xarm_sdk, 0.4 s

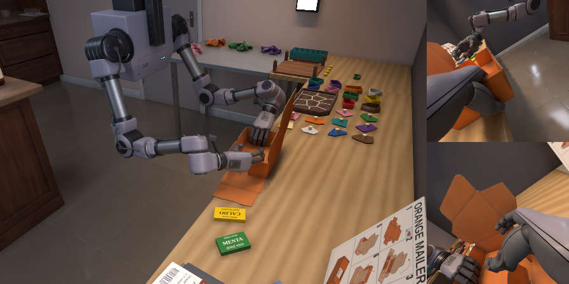R 567 -104 937, -1 98 -17, 100 1 -4, 64, tips 14 7 124, 24 86 125, 5 87 126, -11 40 66, -27 38 59. L 504 120 836, -12 -15 -98, -3 99 -15, 15, tips 15 -37 125, 22 -67 125, 5 -67 125, -12 -65 122, -33 -73 109. Base. Camera 900 -1032 1551, -40 76 -51, 89 46 0
right.set_servo_cartesian([567.0, -103.8, 936.8, -168.3, -79.7, 78.8])
right.set_gripper_position(571)
right.move_thumb(14.5, 7.0, 124.0)
right.move_index(24.1, 86.4, 125.2)
right.move_middle(5.0, 86.6, 125.7)
right.move_ring(-11.3, 39.9, 66.4)
right.move_little(-27.0, 37.6, 59.3)
left.set_servo_cartesian([504.0, 119.7, 836.4, -171.6, -7.0, -179.4])
left.set_gripper_position(130)
left.move_thumb(14.7, -36.9, 124.7)
left.move_index(22.2, -66.6, 125.4)
left.move_middle(5.0, -66.5, 125.3)
left.move_ring(-12.4, -64.9, 122.2)
left.move_little(-33.5, -72.7, 108.9)
base.move(0.0, 0.0, 0.0)

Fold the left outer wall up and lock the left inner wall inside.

right.set_servo_cartesian([567.2, -103.7, 936.9, -168.6, -79.6, 79.1])
right.set_gripper_position(574)
right.move_thumb(13.9, 7.4, 123.8)
right.move_index(24.3, 86.6, 125.2)
right.move_middle(5.0, 86.5, 125.7)
right.move_ring(-11.3, 39.9, 66.5)
right.move_little(-27.0, 37.5, 59.4)
left.set_servo_cartesian([504.3, 118.9, 835.4, -171.6, -6.9, -179.3])
left.set_gripper_position(0)
left.move_thumb(18.9, -67.7, 108.6)
left.move_index(21.1, -48.5, 119.0)
left.move_middle(5.0, -56.9, 121.3)
left.move_ring(-12.3, -58.7, 120.1)
left.move_little(-33.4, -69.9, 108.9)
base.move(0.0, 0.1, 0.0)
